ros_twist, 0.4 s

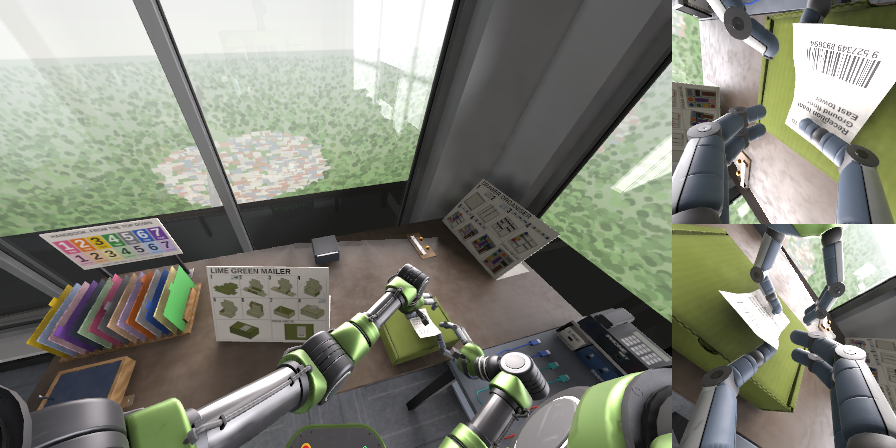R 410 -370 114, 88 25 -41, 48 -47 74, 15, tips 0 -17 146, 12 15 146, -12 15 146. L 488 -334 107, 13 -66 -74, -27 69 -66, 36, tips 0 25 144, 12 -28 147, -12 -28 146. Base. Camera 114 -3 896, 73 -1 -69, -2 -100 0

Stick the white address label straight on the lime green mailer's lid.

right_twist: {linear: {x: 0.000, y: 0.000, z: 0.000}, angular: {x: 0.00, y: 0.00, z: 0.00}}
right_gripper: {position: 0.015}
right_thumb: {thumb_x: 0.000, thumb_y: 0.000, thumb_z: 0.000}
right_index: {index_x: 0.000, index_y: 0.000, index_z: 0.000}
right_middle: {middle_x: 0.000, middle_y: 0.000, middle_z: 0.000}
left_twist: {linear: {x: 0.000, y: 0.000, z: 0.000}, angular: {x: 0.00, y: 0.00, z: 0.00}}
left_gripper: {position: 0.042}
left_thumb: {thumb_x: 0.000, thumb_y: 0.006, thumb_z: 0.001}
left_index: {index_x: 0.000, index_y: 0.000, index_z: 0.000}
left_middle: {middle_x: 0.000, middle_y: 0.000, middle_z: 0.000}
cmd_vel: {linear: {x: 0.000, y: 0.000}, angular: {z: 0.000}}
